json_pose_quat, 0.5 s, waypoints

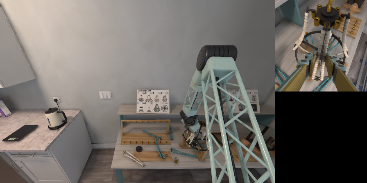R 737 -378 255, 23 -53 -82, -92 -39 -1, 30. Base. Camera 72 209 1026, 91 -1 -42, -1 -100 0
{"arm": {"position": [0.737, -0.378, 0.255], "rotation": [0.165, 0.794, -0.526, 0.255], "gripper": 0.030}, "base": [0.000, 0.000, 0.000]}

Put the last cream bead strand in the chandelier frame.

{"arm": {"position": [0.735, -0.372, 0.262], "rotation": [0.165, 0.794, -0.527, 0.253], "gripper": 0.045}}
